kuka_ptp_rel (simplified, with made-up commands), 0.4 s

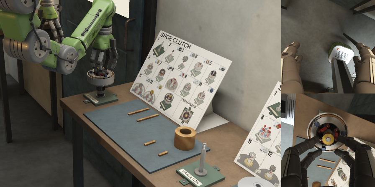R joints -28 15 32 73 104 165 112, 505 27 145, 2 0 -100, 94 35 2, 41, tips 18 -28 147, 18 28 146, -18 24 146, -18 -24 145. L joints 34 -9 74 50 64 -153 141, 442 438 168, 0 0 -100, 34 -94 0, 126, tips 18 74 147, 18 -74 147, -18 -74 147, -18 74 147. Torso joints 794. Base. Camera -272 -1279 762, 54 73 -43, 82 -57 5

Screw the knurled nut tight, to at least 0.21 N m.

R: PTP_REL {A1 -0.02, A2 -3.17, A3 9.29, A4 -6.09, A5 -0.09, A6 0.09, A7 -0.07}
R: GRIP(40.0)
R: SET_middle({middle_x 0.0, middle_y 1.3, middle_z 0.3})
R: SET_ring({ring_x 0.0, ring_y -1.1, ring_z 0.6})
